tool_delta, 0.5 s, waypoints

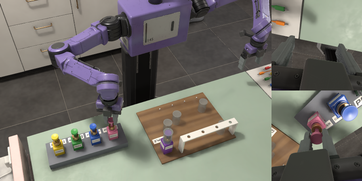R -99 970 746, 0 100 0, -98 0 18, 25. L 562 990 1110, 0 100 0, -91 0 -41, 94. Base. Camera 1971, 0 73 68, 100 0 0

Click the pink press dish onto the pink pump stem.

R500500511500500500475 L500500500 B500500500
